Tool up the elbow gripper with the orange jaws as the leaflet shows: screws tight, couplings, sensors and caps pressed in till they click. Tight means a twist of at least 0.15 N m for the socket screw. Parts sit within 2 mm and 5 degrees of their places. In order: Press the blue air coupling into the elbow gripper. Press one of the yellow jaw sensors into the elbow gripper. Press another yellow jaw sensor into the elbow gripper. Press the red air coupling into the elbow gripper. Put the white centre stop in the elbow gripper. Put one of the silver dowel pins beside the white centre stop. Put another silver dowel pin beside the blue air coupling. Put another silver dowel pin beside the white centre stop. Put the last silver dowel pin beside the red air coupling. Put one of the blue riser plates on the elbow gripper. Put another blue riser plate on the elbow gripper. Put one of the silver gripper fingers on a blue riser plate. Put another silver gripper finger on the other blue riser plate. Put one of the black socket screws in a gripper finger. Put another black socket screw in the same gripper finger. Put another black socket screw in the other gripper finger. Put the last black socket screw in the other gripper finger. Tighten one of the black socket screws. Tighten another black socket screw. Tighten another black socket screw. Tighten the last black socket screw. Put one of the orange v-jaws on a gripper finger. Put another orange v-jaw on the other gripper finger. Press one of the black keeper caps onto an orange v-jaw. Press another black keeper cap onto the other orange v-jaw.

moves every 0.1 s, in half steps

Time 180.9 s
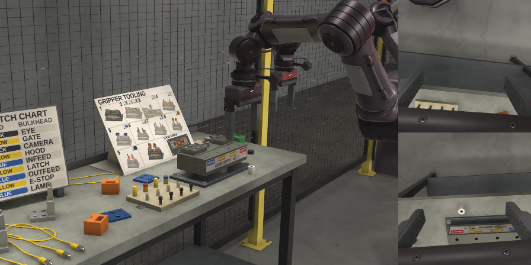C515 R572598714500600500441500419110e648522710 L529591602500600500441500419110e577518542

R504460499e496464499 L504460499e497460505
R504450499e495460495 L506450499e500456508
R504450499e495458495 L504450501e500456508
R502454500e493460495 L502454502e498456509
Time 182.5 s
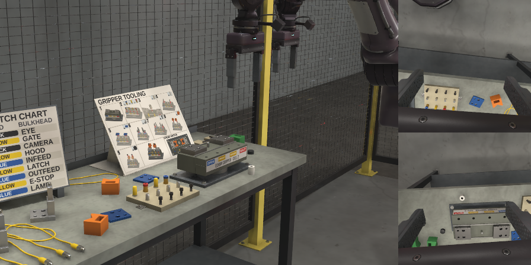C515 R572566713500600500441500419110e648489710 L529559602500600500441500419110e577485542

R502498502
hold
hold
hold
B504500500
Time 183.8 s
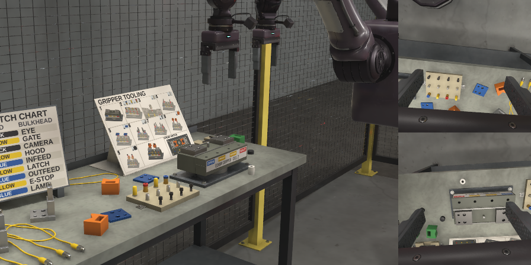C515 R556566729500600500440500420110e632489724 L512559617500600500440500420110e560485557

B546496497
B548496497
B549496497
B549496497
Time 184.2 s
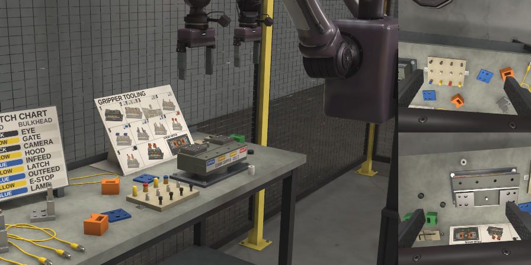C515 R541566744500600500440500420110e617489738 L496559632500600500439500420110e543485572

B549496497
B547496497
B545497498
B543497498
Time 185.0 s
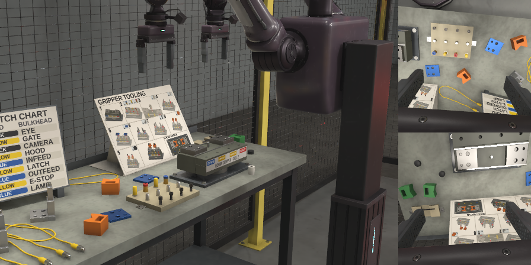C515 R514566770500600500438500421110e591489763 L468559660500600500438500421110e514485598

B520498499
B515499499
B509499499
hold
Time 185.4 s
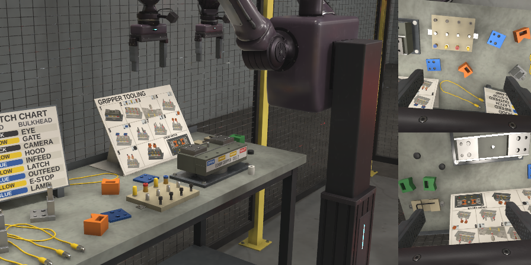C515 R510566775500600500438500421110e587489768 L463559664500600500438500422110e509485603

hold
hold
hold
hold
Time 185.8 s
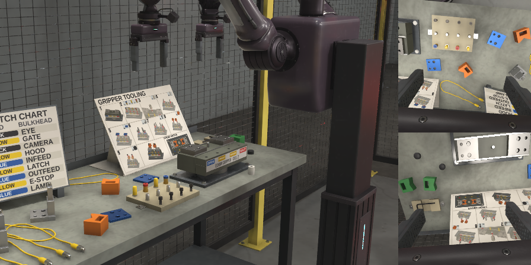C515 R510565775500600500438500421110e586489768 L464559664500600500438500422110e509485603

hold
hold
L504498497
L504496491504500499500
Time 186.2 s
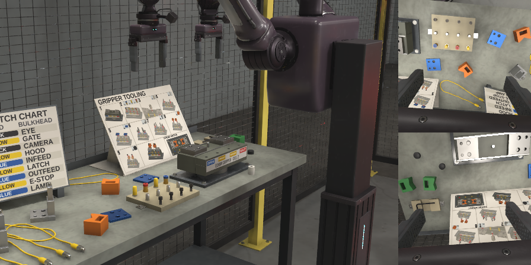C515 R510566775500600500438500421110e586489768 L463559665500600500438500422110e509485603

L501496485506498499500
L498498480508498498500
L495500477507498496500e504510481
L495500475509498496500e508510478
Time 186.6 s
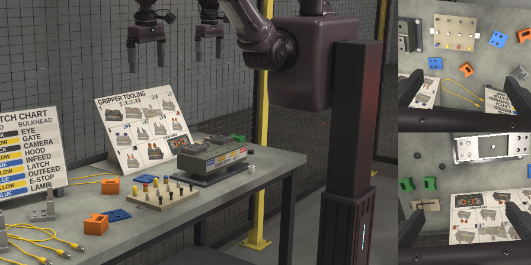C515 R510566775500600500438500421110e586489768 L462559660502600506439506421110e510488598

L496502472513498495500e506518470
L498506470515500495500e505526464
L500510469517500494500e504530462
L502514471519500492500e502536461
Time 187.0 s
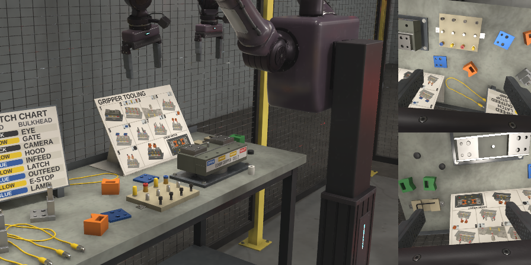C515 R510566775500600500438500421110e586489768 L460561654506598517440518422110e512494589

L503518475521504492500e500542461
L506522480523506491500e500548459
L510528488527508490500e498552462
L513532495529510490500e493558467
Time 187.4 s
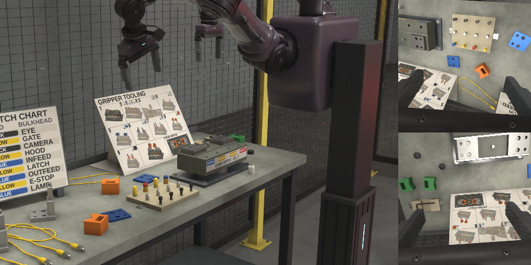C515 R510566775500600500438500421110e586489768 L461566649515593535439536430110e513505580

L515536505529512490500e488564470
L517538515529514492500e483568477
L517538525527518494500e478570484
L515536534528518496500e474572491
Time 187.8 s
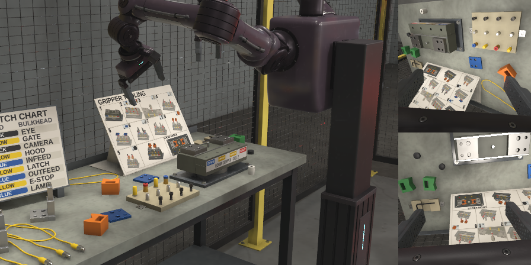C515 R510566775500600500438500421110e586489768 L464575652526581552435555447110e510520574

L513536540526518497500e467572499
L515536550522520499500e461570508
L516534558521522502500e458566515
L518528566519524504500e454558526
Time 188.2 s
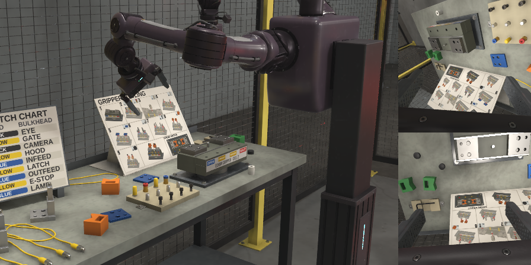C515 R510566775500600500438500421110e586489768 L466583663536570562429563469110e503534575

L523524571518528507500
L526522574514530507500
L528520574512532510500e443540551
L530516573511532512500e449514551
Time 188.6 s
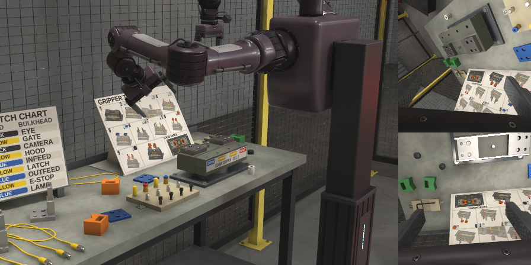C515 R510566775500600500438500421110e586489768 L470588677545565561422562491110e492544584

L529510570507534515500e449500560
L530508563504534518500e452494563
L528508557502534520500e456488564
L523506550501534522500e461476565
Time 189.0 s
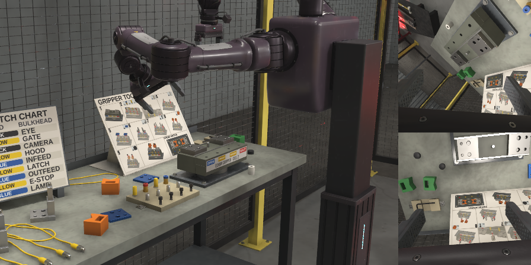C515 R510566775500600500438500421110e587489768 L476591694553569549416551518110e482543596

L517506541497532525500e466466564
L511504534495530526500e472458561
L505502525493528526500e480448561
L495500517492526528500e486446560
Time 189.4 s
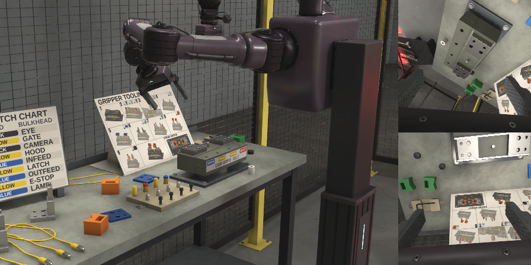C515 R510566775500600500438500421110e586489768 L478593702548581534414536537110e477534609

L488498511490524529500e491444555
L483496506490522529500e498440549
L478492501490520529500e504442546
L473488496487518527500e507444542
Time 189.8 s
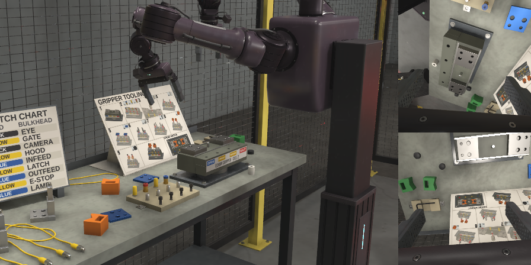C515 R510566775500600500438500421110e586489768 L474592703534592520416520550110e476521619

L469486490487514527500e510446539
L467484489489512525500e515448532
L468482486488512523500e516452529
L468478486490508522500e516458527
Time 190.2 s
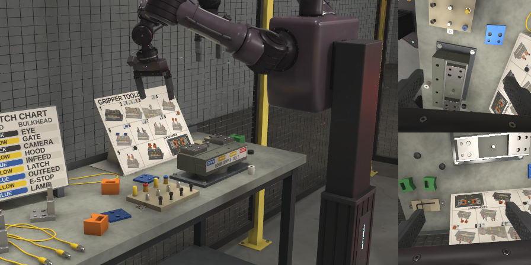C515 R510566775500600500438500421110e586489768 L466589701518598509419509558110e480510624

L470478486490506520500e517462523
L474480485491506516500e515468521
L477480488493504514500e512474518
L481484490494504511500e512478516
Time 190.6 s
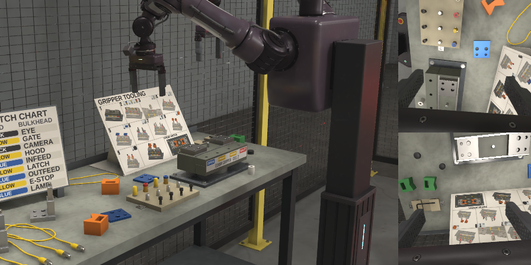C515 R510566775500600500438500421110e586489768 L459584698505600502421503561110e483502627

L488488490496502509500e509484512
L494490493497500507500
L500494498
L502498500
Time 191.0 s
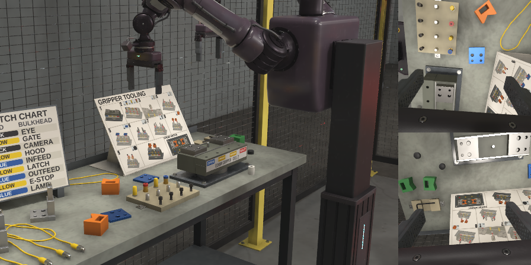C515 R510566775500600500438500421110e586489768 L456582697500600500421500561110e485500628

hold
hold
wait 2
L506498499
L508496498
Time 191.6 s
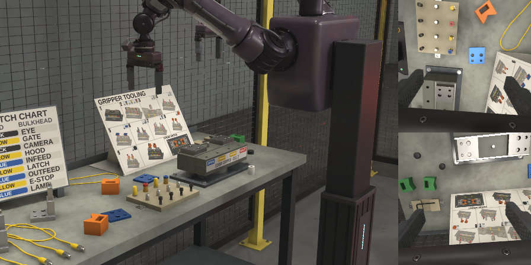C515 R510566775500600500438500421110e586489768 L457582697500600500421500561110e485500628

hold
L504498499
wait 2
L508514500500506500460
L514534499500514500460
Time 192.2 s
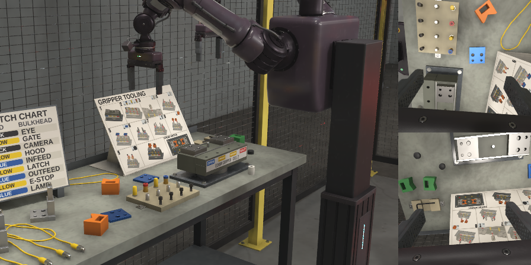C515 R510566775500600500438500421110e586489768 L457584697500600500422500563110e484500627

L518550500500526500460
L523562501500538500500
L527570501500550500460
L527574501502560500460e479536506
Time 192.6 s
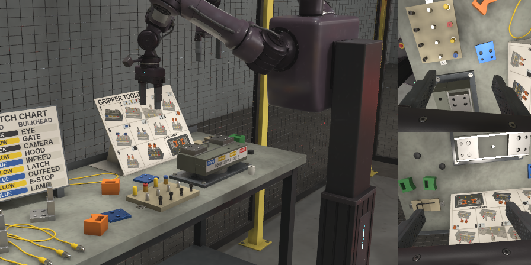C515 R510566775500600500438500421110e586489768 L462597697500600499443501582068e481505628

L527572501502564500465e475550505
L525572501500566502500e475554507
L523570501500568502500e478550511
L523570501502568500500e480550512
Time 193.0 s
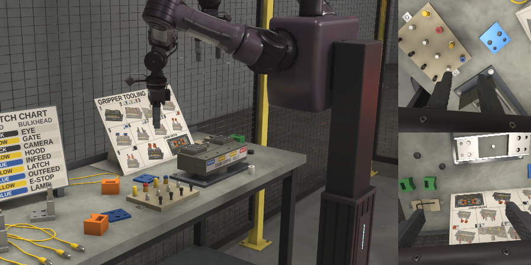C515 R510566775500600500438500421110e586489768 L466614697500600500490500600033e476516629

L523570501502566500500e485542515
L520572500500564500500e485548517
L516572501500560502500e486548523
L514572499500554502500e490542519
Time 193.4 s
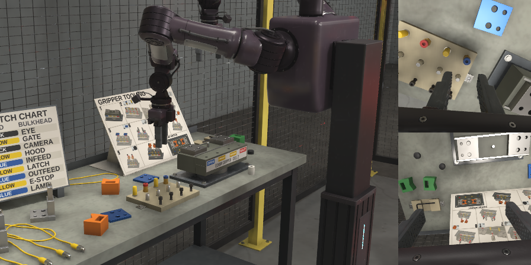C515 R510566775500600500438500421110e587489768 L470630697500600500539500592033e473526632

L510564500500542500500e491542516
L508554500502530500500
L504542499502518500500
L504530497500508500500
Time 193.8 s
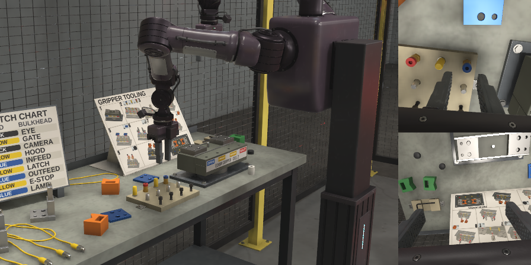C515 R510566775500600500438500421110e587489768 L471643697501600500560500580033e472533635

L504514499500504502500
hold
L502498500
hold
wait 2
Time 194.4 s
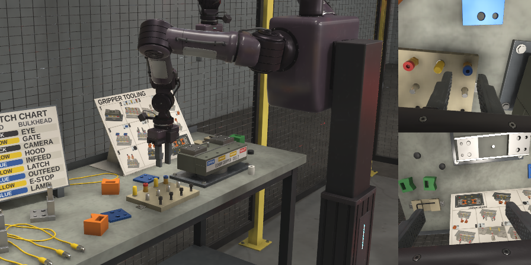C515 R510566775500600500438500421110e587489768 L472645697500600500562500579033e472534635

hold
L500498500
hold
hold
hold
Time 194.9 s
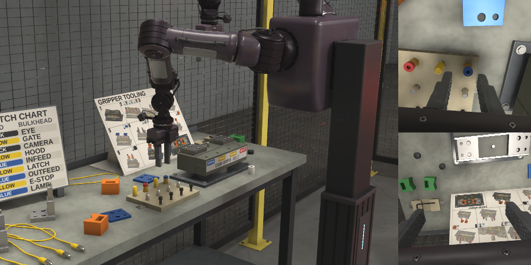C515 R510566775500600500438500421110e587489768 L471645697500600500562500579033e472534635

L510518500
L516538501e497532517
L515552501e496546511
L510558500e500554510
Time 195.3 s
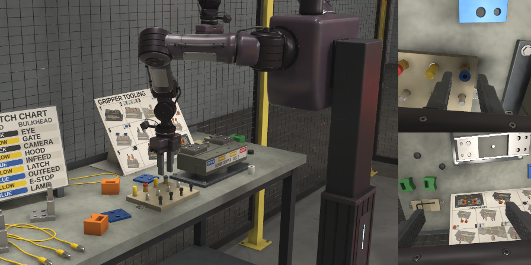C515 R510566775500600500438500421110e586488769 L474655697500600500562500579033e471540637

L506548499e501548504
L502530500500500500500e501530506
L502514500e501518506
Le501508504
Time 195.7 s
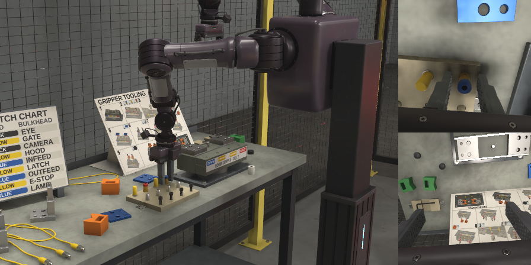C515 R510566775500600500438500421110e587489768 L474661697500600500562500579033e471547638

hold
L504498499500500500466
hold
hold
L502498500
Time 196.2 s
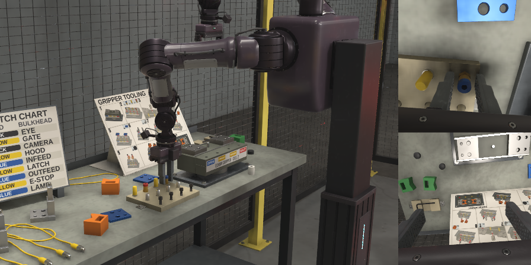C515 R510566775500600500438500421110e587489768 L474661697500600500562500579021e471547637

hold
hold
hold
hold
L502480500
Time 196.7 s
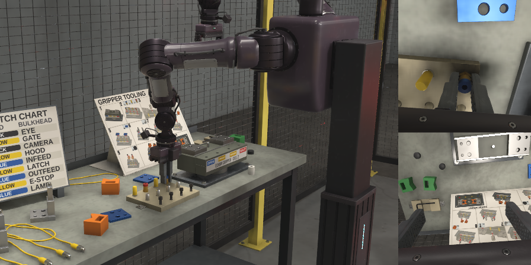C515 R510566775500600500438500421110e587489768 L474660697500600500562500579015e471547637

L502458500
L509432502500496500500
L517416505500492500500
L531410512500488500500e502462500
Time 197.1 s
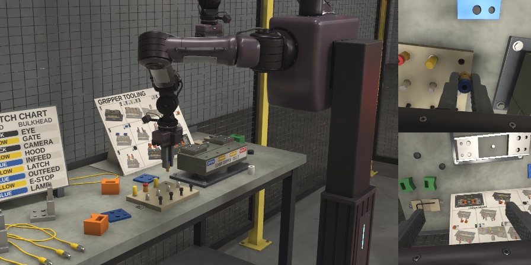C515 R510566775500600500438500421110e587489768 L475647698500600500559500581015e471541633

L549414518498486500500e501460512
L571428528498484500500
L587446537500482500500
L594466538500484500500e507482564
